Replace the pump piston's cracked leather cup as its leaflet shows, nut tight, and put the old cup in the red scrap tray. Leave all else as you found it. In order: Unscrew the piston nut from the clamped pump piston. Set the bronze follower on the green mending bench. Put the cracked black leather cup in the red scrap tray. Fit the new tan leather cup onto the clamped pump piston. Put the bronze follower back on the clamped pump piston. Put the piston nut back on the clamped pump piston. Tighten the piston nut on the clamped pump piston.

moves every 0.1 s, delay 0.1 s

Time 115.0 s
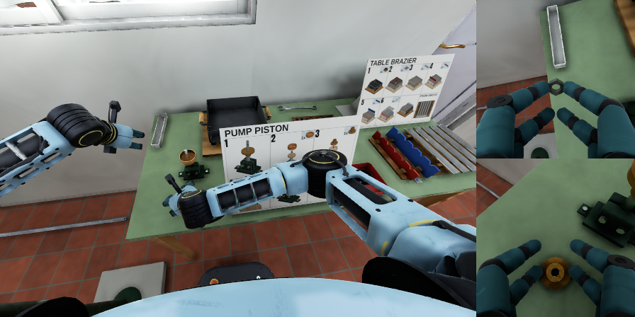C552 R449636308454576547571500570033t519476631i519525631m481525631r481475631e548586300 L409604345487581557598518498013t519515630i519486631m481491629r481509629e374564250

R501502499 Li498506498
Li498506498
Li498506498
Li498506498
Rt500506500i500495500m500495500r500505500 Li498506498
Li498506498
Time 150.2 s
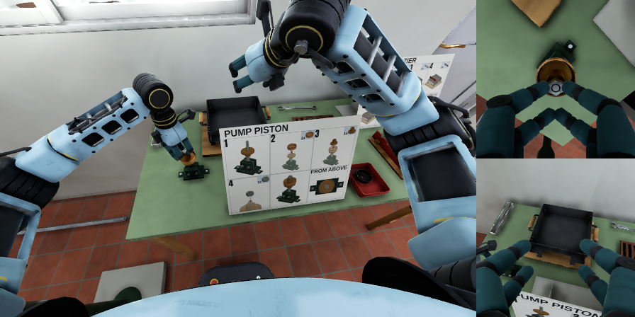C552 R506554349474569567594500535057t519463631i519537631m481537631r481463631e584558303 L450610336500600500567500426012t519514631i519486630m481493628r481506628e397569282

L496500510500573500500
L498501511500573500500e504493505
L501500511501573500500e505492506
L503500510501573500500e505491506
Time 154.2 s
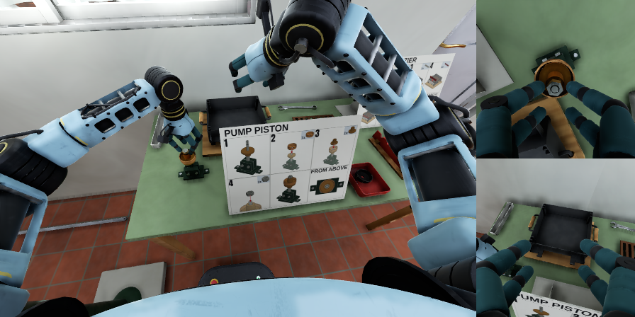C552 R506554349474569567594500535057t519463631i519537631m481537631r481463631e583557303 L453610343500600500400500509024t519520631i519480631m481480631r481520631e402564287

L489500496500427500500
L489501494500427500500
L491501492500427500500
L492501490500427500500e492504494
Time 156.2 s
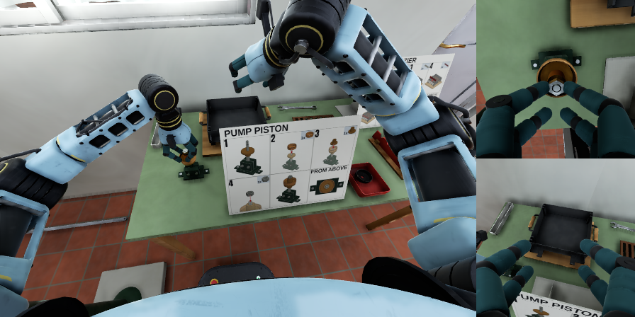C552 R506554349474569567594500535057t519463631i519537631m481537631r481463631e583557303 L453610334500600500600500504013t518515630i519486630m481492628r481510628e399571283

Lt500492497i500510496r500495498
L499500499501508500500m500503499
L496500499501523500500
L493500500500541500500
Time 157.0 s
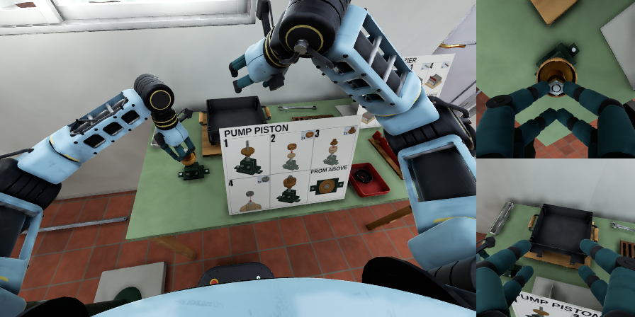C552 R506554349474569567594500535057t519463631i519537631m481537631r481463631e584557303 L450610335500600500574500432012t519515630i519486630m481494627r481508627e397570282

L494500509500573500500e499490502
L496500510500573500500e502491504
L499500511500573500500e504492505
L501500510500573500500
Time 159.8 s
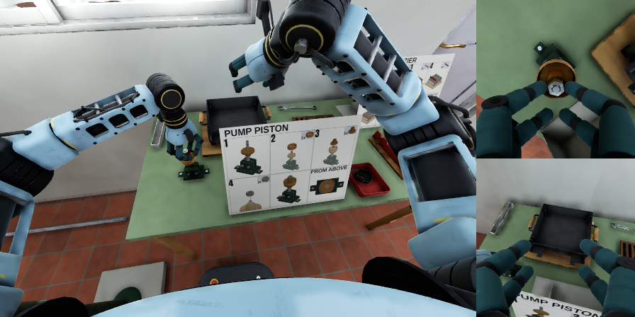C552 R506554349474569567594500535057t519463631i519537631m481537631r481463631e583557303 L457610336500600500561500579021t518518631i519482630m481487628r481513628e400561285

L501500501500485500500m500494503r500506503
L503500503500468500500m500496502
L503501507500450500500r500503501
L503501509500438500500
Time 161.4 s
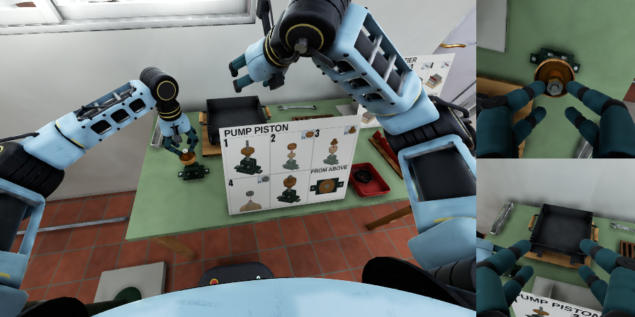C552 R506554349474569567594500535057t519463631i519537631m481537631r481463631e583557303 L451610343500600500415500447024t518520631i519480631m481480631r481520631e401565285

L493500490500427500500e491502493
L495500489500427500500
L497501488500427500500
L499501487500427500500
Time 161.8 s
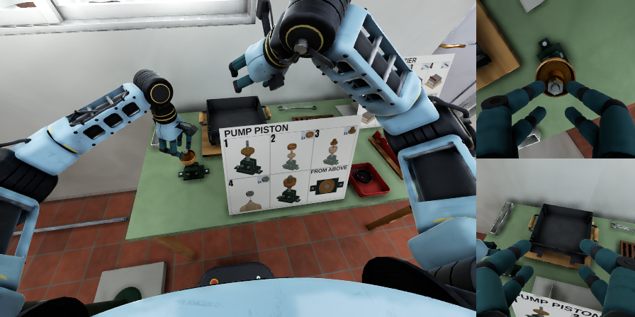C552 R506554349474569567594500535057t519463631i519537631m481537631r481463631e584557303 L449610339500600500483500401024t518520631i519480631m481480631r481520631e398566283

L502501487500426500500
L504501488500426500500e498506497
L506500489500426500500e500505499
L508501491500427500500e502505500
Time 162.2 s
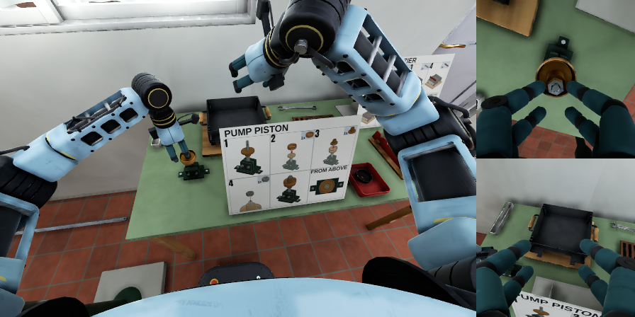C552 R506554349474570567594500535057t519463631i519537631m481537631r481463631e584557303 L449610336500600500554500416024t518520631i519480631m481480631r481520631e397568282

L510500492500427500500
L511501495500430500500t500494500i500505500m500505500r500495500
L509501497500444500500
L507501498500462500500i500505500m500505500r500495500
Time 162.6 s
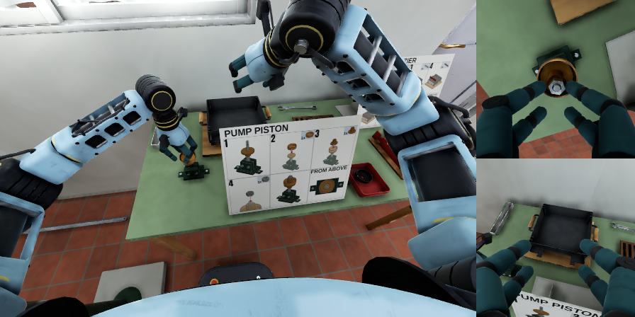C552 R506554349474569567594500535057t519463631i519537631m481537631r481463631e583557303 L453610334500600500599500489017t518516632i519483631m481483631r481517631e399571282

L503500499500479500500t500498499i500503499m500503499r500497499
Lt500495497i500506497m500507497r500493497
Lt500492496i500510495m500510495r500490495
Lr500491496
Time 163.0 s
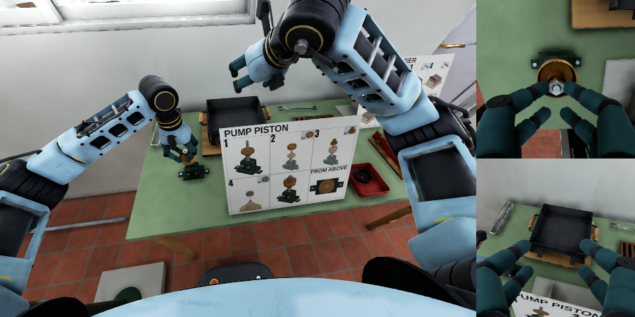C552 R506554349474570567594500535057t519463631i519537631m481537631r481463631e583557303 L453610334500600500600500508013t518515631i519486630m481490629r481510629e399572283

Lt500491497i500510496m500507497r500493497
Lm500504499r500496499
L498500499500509500500
L496500499500523500500
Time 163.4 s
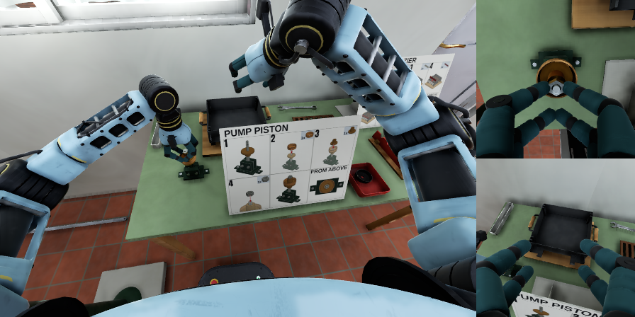C552 R506554349474569567594500535057t519463631i519537631m481537631r481463631e583557303 L453610334500600500600500506012t518515630i519486630m481493627r481507628e399572282

L493500500500541500500
L491500501500557500500e493491498
L490500503500566500500
L490500506500571500500
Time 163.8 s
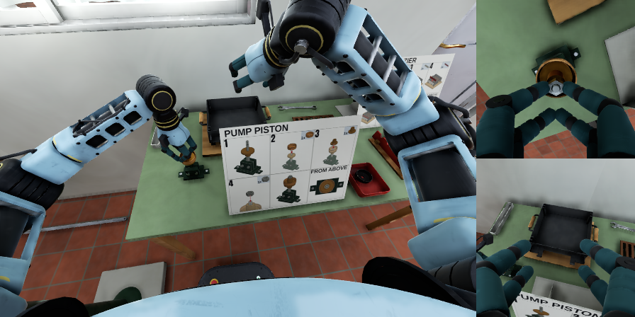C552 R506554349474569567594500535057t519463631i519537631m481537631r481463631e583557303 L451610334500600500587500451012t518514631i519486630m481493628r481507628e398570282

L491500508500573500500
L493500509500574500500
L496500510501573500500
L498500511500573499500e503492504
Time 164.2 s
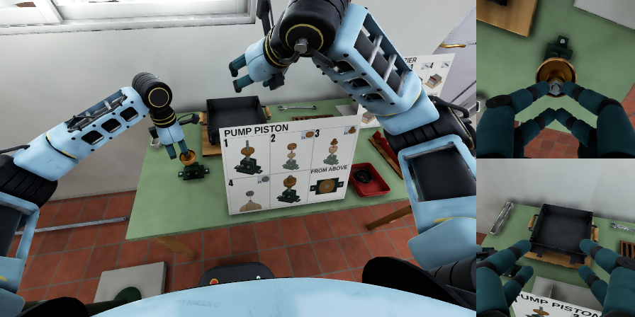C552 R506554349474569567594500535057t519463631i519537631m481537631r481463631e583557303 L449610338500600500522500403012t519514630i519486630m481493628r481507628e397568282

L501500511500573499500e505491506
L503500510500574500500e506492506
L506500509501574500500e508494507
L508500508501574500500e508493507
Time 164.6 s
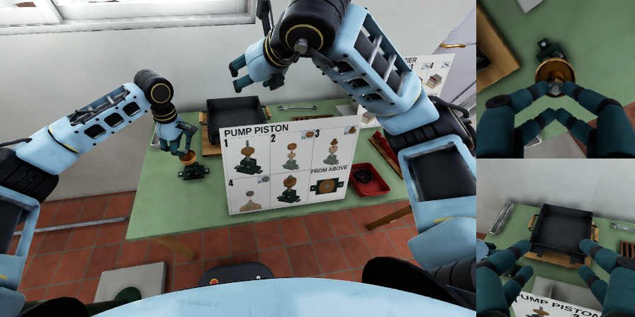C553 R506554349474569567594500535057t519463631i519537631m481537631r481463631e583557302 L449610341500600500442500419012t519514630i519486630m481493628r481507628e399565284

L509500506500574500500
L510500504500574500500
L511500501500573500500
L512500499500573500500t500493498i500512496
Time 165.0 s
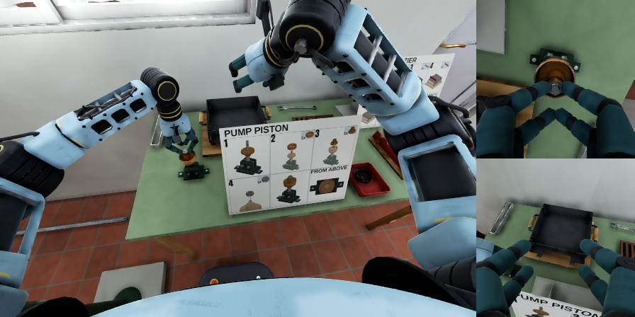C553 R506554349474570567594500535057t519463631i519537631m481537631r481463631e583557302 L453610343500600500401500490012t518514630i519485630m481493628r481507628e402564286

L512500496500573500500
L511499494500574500500e502494502
L510500492500574500500
L508500490500574500500
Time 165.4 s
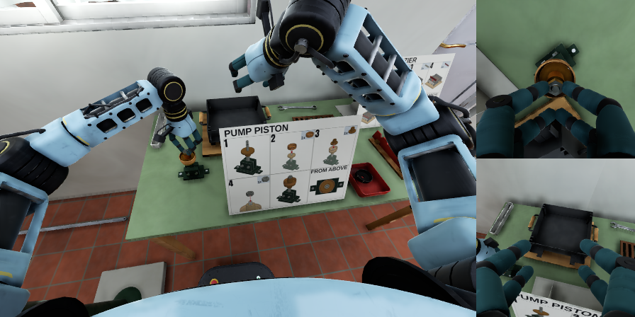C553 R506554349474570567594500535057t519463631i519537631m481537631r481463631e583557302 L456610342500600500419500559012t518514631i519485630m481493628r481507628e403563287

L506500488500573500500t500494497i500510496m500501499r500498499
L503500487500573500500t500495498i500509497m500501500r500499500
L501500487500573500500i500508497m500500501r500499500
L498500487500574500500t500493497i500510496m500502499r500498499e491494495
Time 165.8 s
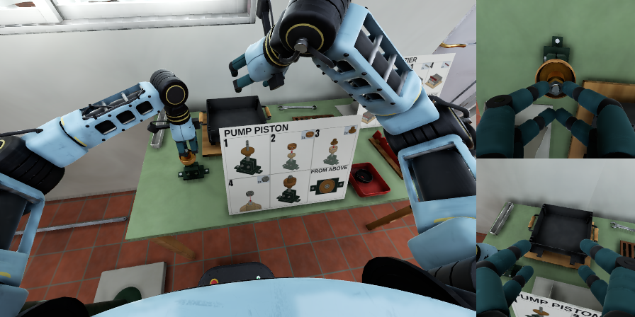C553 R506554349474569567594500535057t519463631i519537631m481537631r481463631e583557303 L458610338500600500501500600013t519514631i519486630m481493628r481507628e402562287

L496500489500564500500t500496499i500505498m500501499r500499499e491494495
L496500492500547500500t500499500i500499500m500500499
L497500495500528500500t500502500i500498500m500498500r500502500
L499500497499514500500t500504499i500496500m500496500r500504500
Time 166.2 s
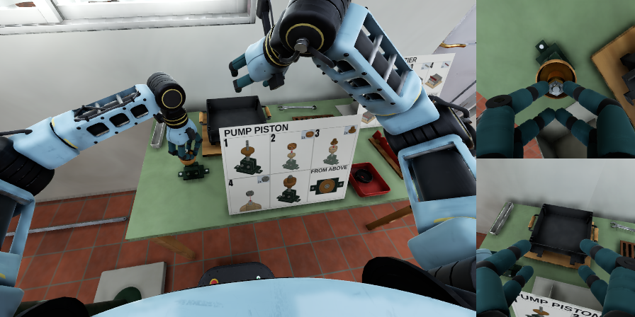C552 R506554349474569567594500535057t519463631i519537631m481537631r481463631e583557303 L457610336500600500558500581016t519516631i519484631m481492628r481507628e400560285

L500500498t500504499i500496500m500496500r500505500
Lt500503500i500498500
Li500499500m500495501r500506501
Li500499500m500494502r500507502
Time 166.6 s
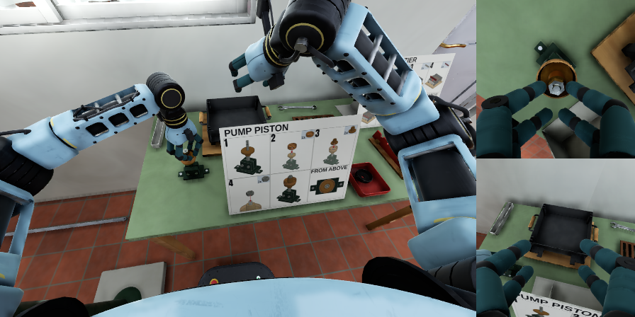C552 R506554349474569567594500535057t519463631i519537631m481537631r481463631e583557303 L457610336500600500562500578022t519520631i519481631m481488628r481512628e400560286

L500501499501497500500m500493502r500507502
L501501501501484500500m500495502r500505502
L502500504500468500500
L503500507500450500500m500498501r500502501
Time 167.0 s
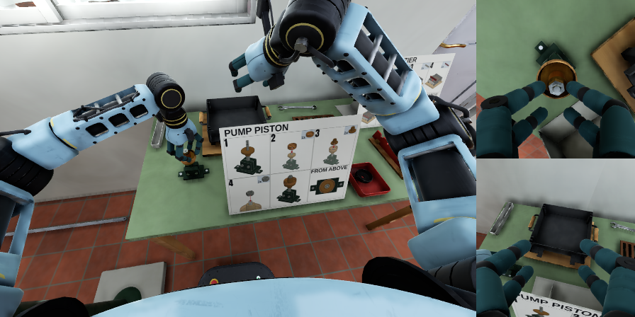C552 R506554349474569567594500535057t519463631i519537631m481537631r481463631e583557303 L457610336500600500550500587024t519520631i519480631m481482630r481519630e400561286

L503501509500438500500
L501501510500431500500
L499501510500428500500e507502504
L496500510500426500500e505500503
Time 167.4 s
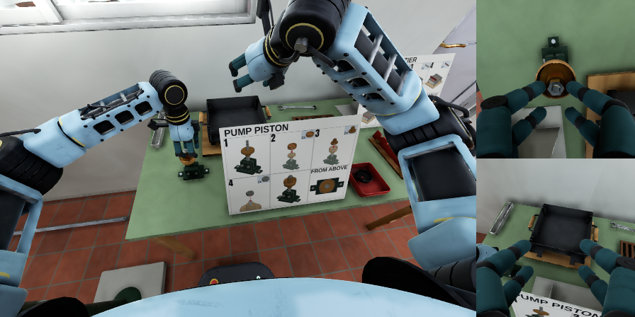C552 R506554349474569567594500535057t519463631i519537631m481537631r481463631e583557303 L458610340500600499478501597024t519520631i519480631m481481631r481520631e403562287

L494500509501426500500m500499500e503500502
L492500508501426500500e501503500
L490501506500426500500e499503499
L489501503500426500500e497502498
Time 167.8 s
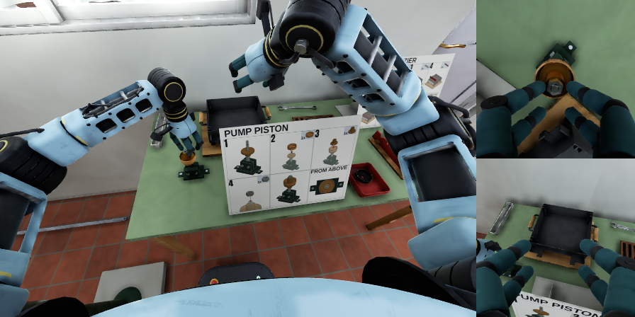C552 R506554349474569567594500535057t519463631i519537631m481537631r481463631e583558303 L455610343500600500412500547024t519520631i519480631m481480631r481520631e403563287

L488501501500426500500
L488500498500427500500
L489500496500427500500
L490500494500426500500
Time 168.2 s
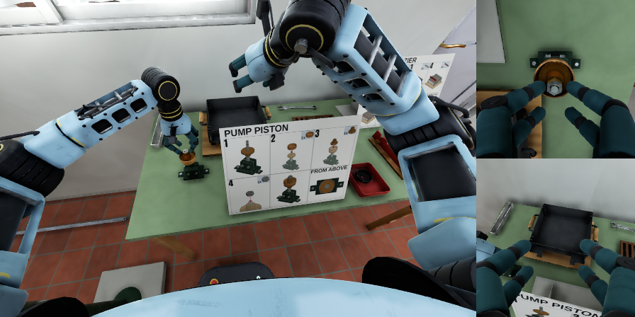C552 R506554349474569567594500535057t519463631i519537631m481537631r481463631e583557303 L451610343500600500406500465024t519520631i519480631m481480631r481520631e401564286

L491501492500426500500
L492501490500426500500e491504493
L495501488500426500500e491502493
L497501487500426500500e493504494
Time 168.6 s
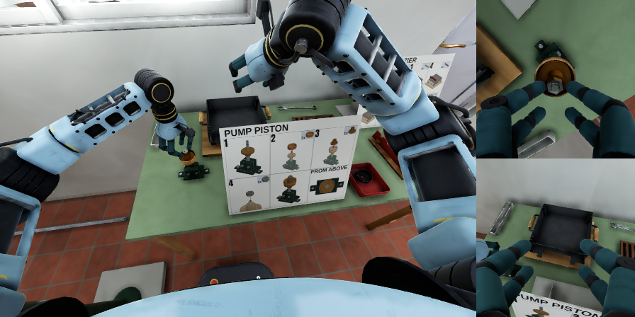C552 R506554349474570567594500535057t519463631i519537631m481537631r481463631e583557303 L449610341500600500454500411024t519520631i519480631m481480631r481520631e399565284

L500500487500426500500e495505495
L502500488500427500500
L505500488500426500500
L507501489500426500500
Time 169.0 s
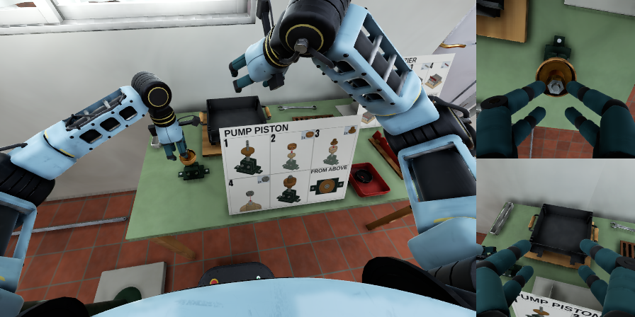C552 R506554349474570567594500535057t519463631i519537631m481537631r481463631e583557303 L449610336500600500546500411024t519520631i519480631m481480631r481520631e397568282

L508501491500426500500
L510501493500426500500
L511501495500429500500t500495500i500504500m500504500r500496500e507507503
L510501497500444500500e506504503
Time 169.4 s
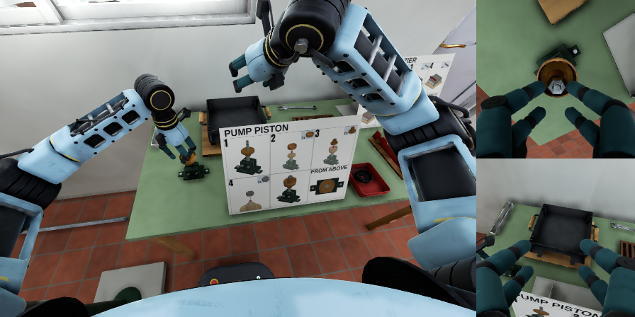C552 R506554349474570567594500535057t519463631i519537631m481537631r481463631e583557303 L451610334500600500594500466023t519520631i519480631m481480631r481520631e398570282

L506500498500462500500t500495500m500504500r500496500e503500502
L503500499500480500500t500499500m500502500r500499500e502501501
Lt500497499i500503499m500504499r500496499
Lt500494497i500508497m500508497r500492497
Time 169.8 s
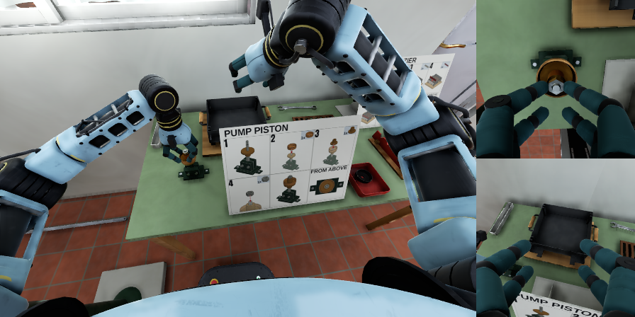C552 R506554349474569567594500535057t519463631i519537631m481537631r481463631e583557303 L454610334500600500600500509016t519516631i519484630m481484631r481516631e399571283

Lt500492497i500511496m500511496r500489496
hold
Lt500492497i500511496m500506498r500494498
L498500499500508500500t500491497
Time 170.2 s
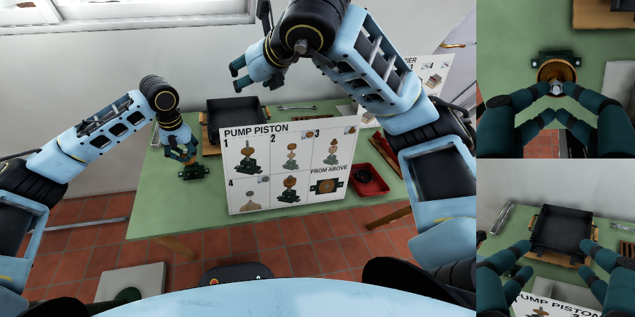C552 R506554349474569567594500535057t519463631i519537631m481537631r481463631e583557303 L454610334500600500600500510012t519515630i519486630m481493628r481507627e399571283

L496500499500523500500
L493500500500541500500
L491500501500557500500
L490500503500566500500
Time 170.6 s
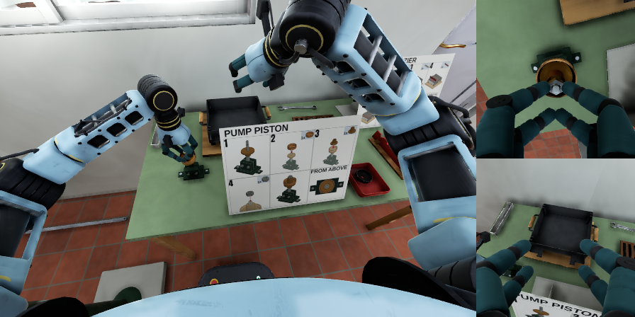C552 R506554349474569567594500535057t519463631i519537631m481537631r481463631e583557303 L452610334500600500596500472012t519514630i519486630m481493628r481507628e398571282

L490500505500571500500e494491498
L491500507500573499500e496490500
L493500509500574499500e498490501
L495500510500574500500
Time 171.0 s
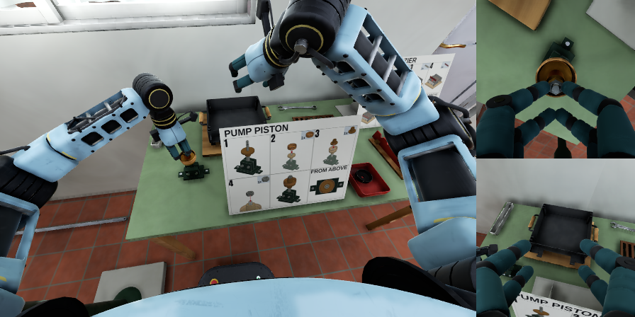C552 R506554349474569567594500535057t519463631i519537631m481537631r481463631e583557303 L449610336500600500544500410012t519514630i519486630m481493628r481507628e397568282

L498500511501573500500
L501500511501573500500
L503500510500574500500
L505500509500574500500
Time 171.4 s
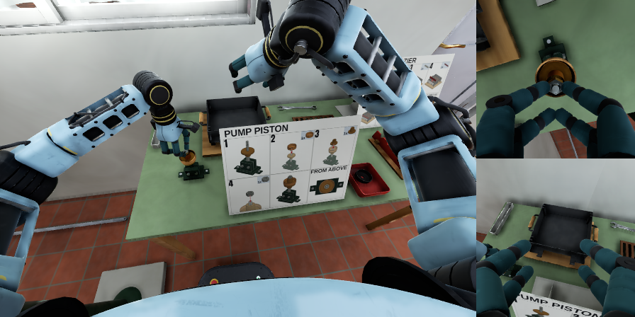C552 R506554349474569567594500535057t519463631i519537631m481537631r481463631e584558303 L449611340500600500463500407012t519514630i519486630m481493628r481507628e399566284

L507500508500574500500e508494507
L509500506500574500500e508493507
L511500504500574500500e508492507
L511500502500573500500
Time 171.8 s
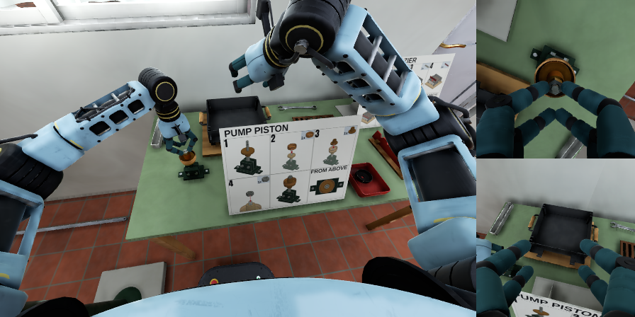C553 R506554349474570567594500535057t519463631i519537631m481537631r481463631e583557302 L451610343500600500406500467012t519513630i519485630m481493628r481507628e401564286

L512500499500573500500t500494498i500513495
L511500496500573500500
L511500494500574500500
L510500492500574500500
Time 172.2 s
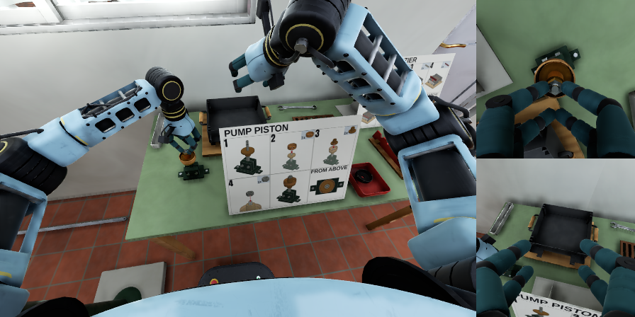C553 R506554349474570567594500535057t519463631i519537631m481537631r481463631e583557302 L455610343500600500412500548012t519514631i519485630m481493628r481507628e403563287

L508500490500574500500e499495500
L506500488500574500500e496495498
L503500487500574500500e494495497
L501500488500568500500e494496497
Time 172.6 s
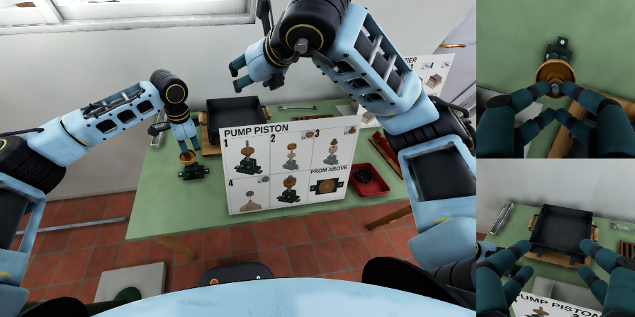C553 R506554349474569567594500535057t519463631i519537631m481537631r481463631e583557302 L458610340500600500479500598012t519514631i519486630m481493628r481507628e402562287

L499500489500559500500
L498500491500546500500
L498500493500535500500
L498500495500525500500t500496499i500506498m500502500r500498500
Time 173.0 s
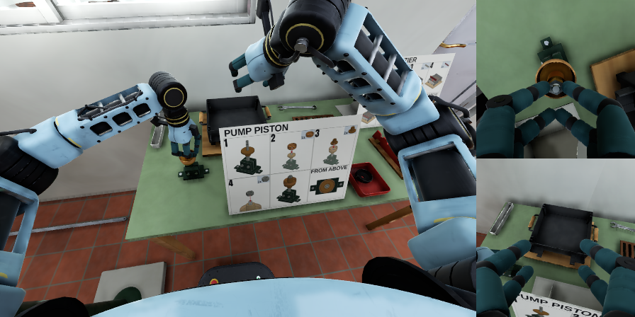C552 R506554349474570567594500535057t519463631i519537631m481537631r481463631e583557303 L458610337500600500537500593012t519515631i519486630m481493628r481507628e401561286

L498500496500517500500t500499500i500499500m500501500r500499500
L499500498500510500500t500502500i500498500m500498500r500502500
Lt500504500i500496500m500496500r500504500
L500500498500502500500i500496500m500495500r500505500
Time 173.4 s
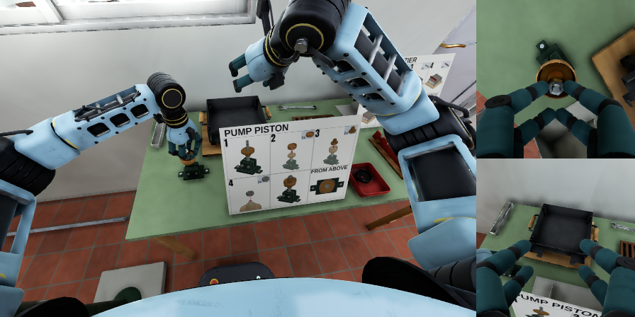C552 R506554349474569567594500535057t519463631i519537631m481537631r481463631e583557303 L457610336500600500551500586018t519517631i519483631m481491628r481508628e400561286

hold
Li500499500m500494501r500506501
Lt500501500i500499500m500494502r500507502
L500501500500497500500m500494502r500507502
